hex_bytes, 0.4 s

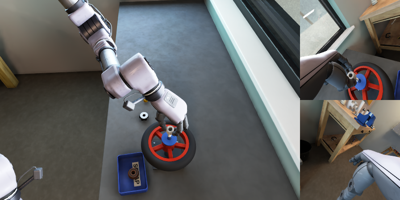R -322 654 66, 0 100 0, 34 0 -94, 96, tips 15 -12 123, 26 105 124, 5 106 125, -16 106 122, -40 102 103. L 55 542 325, 2 100 0, -91 2 42, 19, tips 16 -30 125, 22 -63 125, 5 -63 125, -12 -41 60, -27 -38 55. Base. Camera 735, -1 77 63, 100 1 0

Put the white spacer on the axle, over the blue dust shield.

80080080080080080000080080080080080080080080080080080080080080080080080694E800800800F61800800800800800800800800800800800800800800800800800800
